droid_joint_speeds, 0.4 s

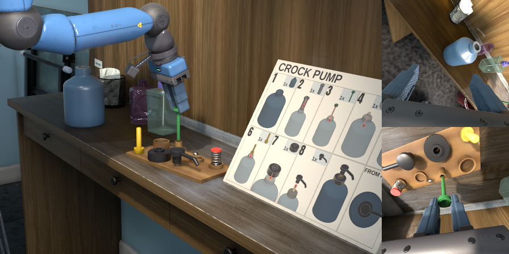R joints 42 -5 101 0 -77 0, 373 -483 137, 24 -22 -95, 68 74 0, 23. L joints -14 -2 114 16 -74 -166, 515 47 264, 51 -40 -76, -13 -91 39, 94. Torso joints 804. Base. Camera -1034 -781 483, 95 18 -27, 19 -98 1

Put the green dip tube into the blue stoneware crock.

[-0.29, 0.02, 0.36, -0.02, -0.37, 0.06, 0.87, 0.00, 0.00, 0.00, 0.00, 0.00, 0.00, 0.00, 0.000, 0.000, 0.000, 0.000]
